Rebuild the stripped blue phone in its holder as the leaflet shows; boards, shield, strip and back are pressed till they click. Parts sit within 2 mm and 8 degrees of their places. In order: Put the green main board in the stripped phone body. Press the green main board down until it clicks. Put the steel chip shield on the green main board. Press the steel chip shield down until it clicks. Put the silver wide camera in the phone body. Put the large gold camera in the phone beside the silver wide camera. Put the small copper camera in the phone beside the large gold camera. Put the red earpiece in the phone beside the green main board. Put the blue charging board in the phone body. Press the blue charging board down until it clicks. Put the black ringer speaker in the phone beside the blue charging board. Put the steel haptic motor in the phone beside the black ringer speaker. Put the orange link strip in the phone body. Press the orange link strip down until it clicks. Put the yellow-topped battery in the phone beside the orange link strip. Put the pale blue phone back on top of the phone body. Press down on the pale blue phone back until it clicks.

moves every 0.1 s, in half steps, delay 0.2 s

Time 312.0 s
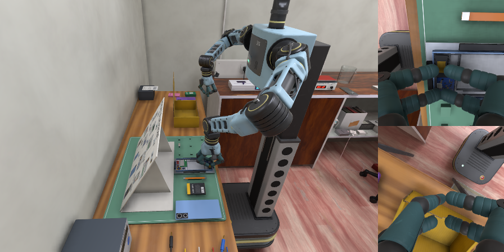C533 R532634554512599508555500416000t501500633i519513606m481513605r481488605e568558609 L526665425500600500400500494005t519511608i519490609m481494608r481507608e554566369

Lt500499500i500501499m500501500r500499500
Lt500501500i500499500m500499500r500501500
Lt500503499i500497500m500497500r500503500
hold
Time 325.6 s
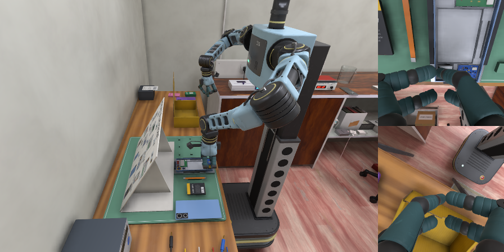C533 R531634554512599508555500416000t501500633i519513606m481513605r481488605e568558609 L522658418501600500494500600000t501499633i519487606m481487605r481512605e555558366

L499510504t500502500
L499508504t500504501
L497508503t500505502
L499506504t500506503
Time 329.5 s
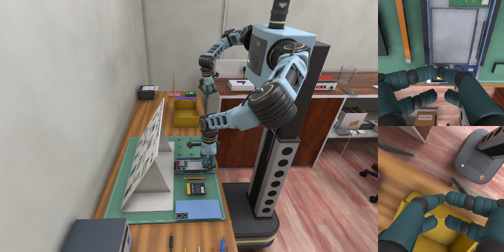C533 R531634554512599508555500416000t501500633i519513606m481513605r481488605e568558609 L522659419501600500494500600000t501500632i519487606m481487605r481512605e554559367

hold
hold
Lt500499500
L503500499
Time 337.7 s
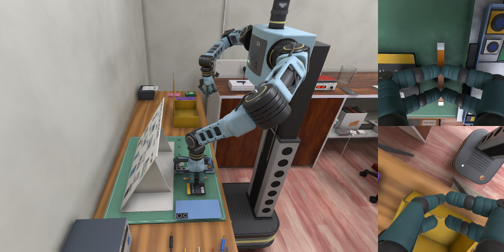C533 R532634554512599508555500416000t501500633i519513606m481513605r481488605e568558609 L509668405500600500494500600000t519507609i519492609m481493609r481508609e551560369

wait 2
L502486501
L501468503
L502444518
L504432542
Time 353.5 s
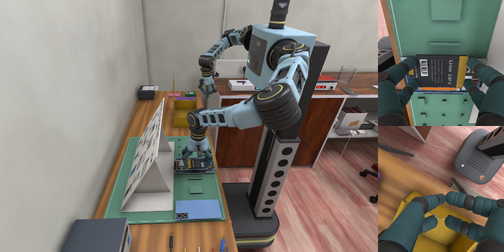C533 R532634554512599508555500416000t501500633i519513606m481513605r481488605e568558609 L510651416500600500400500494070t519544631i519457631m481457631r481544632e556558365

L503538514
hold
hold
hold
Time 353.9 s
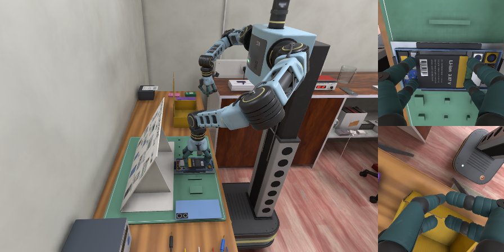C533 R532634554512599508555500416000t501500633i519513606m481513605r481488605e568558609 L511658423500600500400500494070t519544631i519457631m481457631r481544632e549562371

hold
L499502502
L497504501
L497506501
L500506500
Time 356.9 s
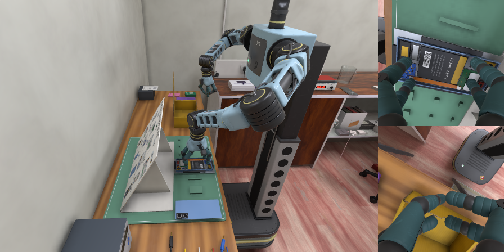C533 R532634554512599508555500416000t501500633i519513606m481513605r481488605e568558609 L510658423500600500407500463083t519550631i519450631m481451631r481550632e550564371

L507488411500448500500
L509486399500454500500
L509486395500454500500
L507486394500452500500
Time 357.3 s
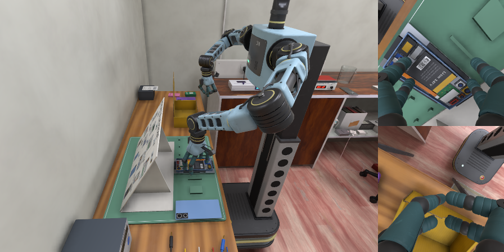C533 R532634554512599508555500416000t501500633i519513606m481513605r481488605e568558609 L510656415500600500432500426084t519550631i519450631m481450631r481550632e556562367

L506486396500452500500
L507486394500452500500
L506484396500452500500
L509486395500452500500
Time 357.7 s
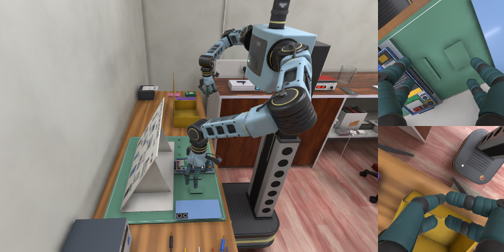C533 R532634553512599508555500416000t501500633i519513606m481513605r481488605e568558609 L511654397500600501456501410084t519550631i519450631m481450631r481550632e565558361

L506490396497452501500
L507500400497454501500
L505528423498458499500
L504550448500464500500e481510506
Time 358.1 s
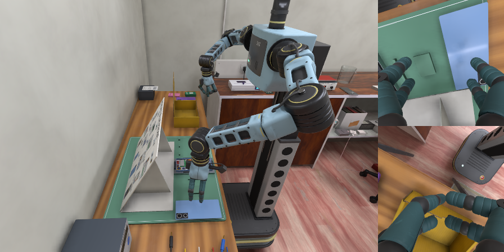C533 R532634553512599508555500416000t501500633i519513606m481513605r481488605e568558609 L511652379500600501483501402084t519550631i519450631m481450631r481550632e573555358

L503546475500476500500
L502526490
hold
hold
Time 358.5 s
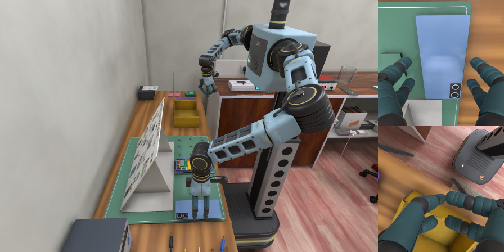C533 R532634553512599508555500416000t501500633i519513606m481513605r481488605e568558609 L512658368500600501505501400084t519550631i519450631m481450631r481550632e572556359

hold
hold
L497510501
L496522500
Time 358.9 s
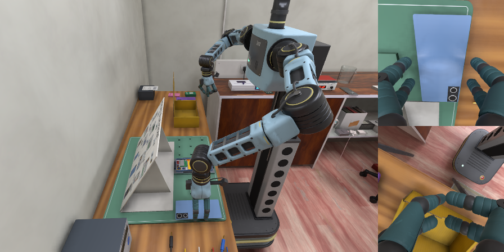C533 R532634553512599508555500416000t501500633i519513606m481513605r481488605e568558609 L512659367500600501507501400084t519550631i519450631m481450631r481550632e571557359

L497526501498502499500
L500522500
L502514501
L502510501
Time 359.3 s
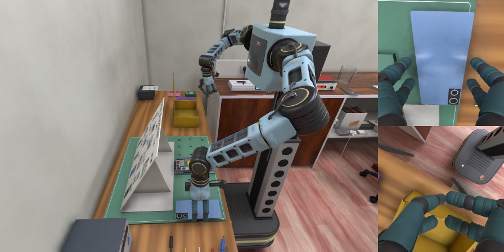C533 R532634553512599508555500416000t501500633i519513606m481513605r481488605e568558609 L511662367500600500506500400084t519550631i519450631m481450631r481550632e569558360

hold
hold
hold
Lt500495500i500505500m500505500r500496500
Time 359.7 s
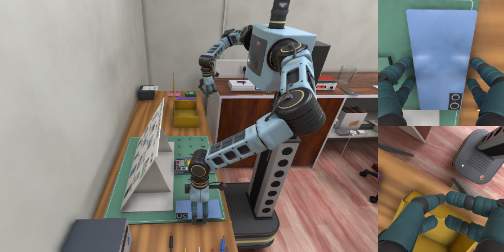C533 R532634553512599508555500416000t501500633i519513606m481513605r481488605e568558609 L511665367500600500506500400084t519550631i519450631m481450631r481550632e568559360

Li500509500m500509500r500491500
Lt500495500i500504500m500504500
Lt500495500i500504500m500504500r500497500
Lt500497500r500498500
Lt500495500i500509500m500510500r500493500
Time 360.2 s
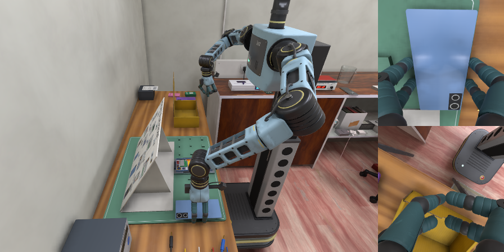C533 R532634554512599508555500416000t501500633i519513606m481513605r481488605e568558609 L511665367500600500506500400076t519546631i519454631m481454631r481545632e568559360

Li500510500
Lr500493500
Li500508500m500508500
hold
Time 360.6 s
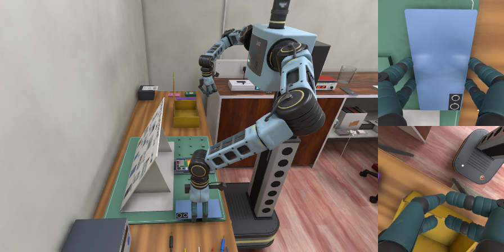C533 R532634554512599508555500416000t501500633i519513606m481513605r481488605e568558609 L511665367500600500506500400073t519544631i519455631m481455631r481545631e568559360

hold
L502484501
L501466503
L501436513
L501420532
L498430563
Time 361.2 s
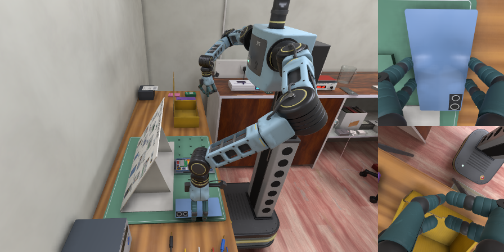C533 R532634553512599508555500416000t501500633i519513606m481513605r481488605e568558609 L511661368500600500506500400073t519544631i519455631m481455631r481545631e569558360

L495456594
L491480616
L492492625
L492494625
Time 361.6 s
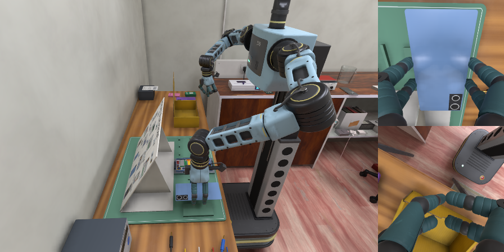C533 R532634553512599508555500416000t501500633i519513606m481513605r481488605e568558609 L510651379500600499506499400073t519544631i519455631m481455631r481545631e572555358

L494494626502500501500e448516519
L495494624e440514525
L495496624
L494508619
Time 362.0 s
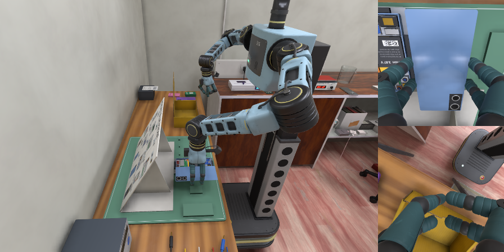C533 R532634553512599508555500416000t501500633i519513606m481513605r481488605e568558609 L509650400500600499506499400073t519544631i519455631m481455631r481545631e565558361

L493522611
L496540580
L498550546
L502540518
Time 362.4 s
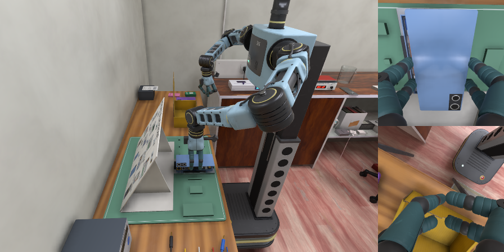C533 R532634554512599508555500416000t501500633i519513606m481513605r481488605e568558609 L508652420500600499506499400073t519544631i519455631m481455631r481545631e554562367

hold
L502506501
hold
hold
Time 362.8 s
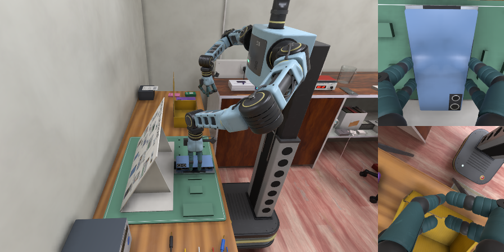C533 R532634554512599508555500416000t501500633i519513606m481513605r481488605e568558609 L508658424500600500506500400073t519544631i519455631m481455631r481545631e550566372

hold
L501504498
L501508498
L501510498
L502508501
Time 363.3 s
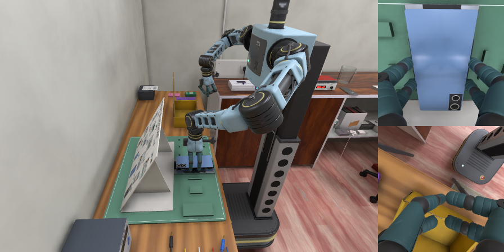C533 R532634554512599508555500416000t501500633i519513606m481513605r481488605e568558609 L508659424500600500506500400073t519544631i519455631m481455631r481545631e550566372

L502504501
L502502501
hold
hold
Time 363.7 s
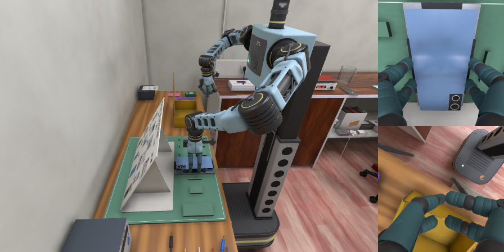C533 R532634554512599508555500416000t501500633i519513606m481513605r481488605e568558609 L508660424500600500506500400073t519544631i519455631m481455631r481545631e550567372

Lt500498500i500504500m500504500r500496500
Lt500499500i500501500m500501500r500499500
Lt500502500i500498500m500498500r500502500
Lt500503500i500497500m500497500r500503500
Lt500503500i500497500m500497500r500503500
hold
L503498499i500499500m500499500r500501500
L503494499
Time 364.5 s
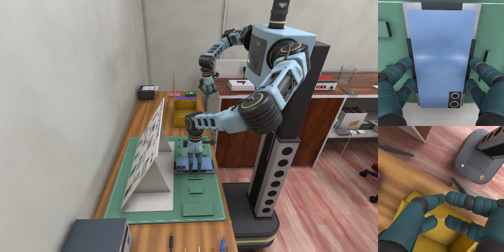C533 R532634554512599508555500416000t501500633i519513606m481513605r481488605e568558609 L508660424500600500506500400080t519548631i519452631m481452631r481548631e550567372

L503490499
L502486501
L502486501
hold
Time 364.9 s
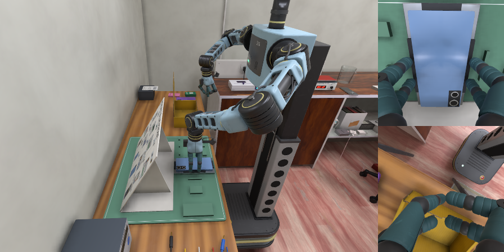C533 R532634554512599508555500416000t501500633i519513606m481513605r481488605e568558609 L508659424500600500506500400081t519548631i519451631m481451631r481548631e550567372

hold
hold
hold
L503498499t500488500i500512500m500512500r500489500
hold
